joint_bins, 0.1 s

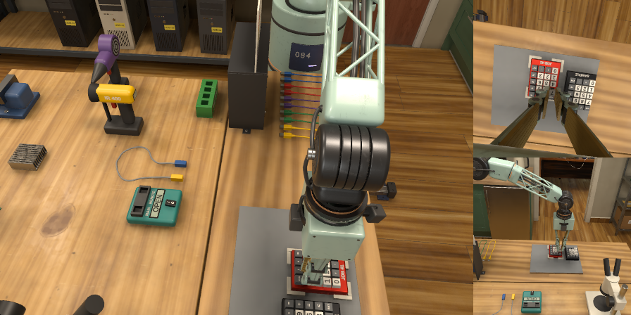R joints 2 62 54 0 64 -92, 1068 -32 84, 0 0 -100, 100 0 0, 15. Torso joints 170. Base. Camera 1409 -147 790, -66 -6 -75, -10 100 0

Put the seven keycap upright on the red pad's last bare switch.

128 128 129 128 127 128 17 128 128 128 128
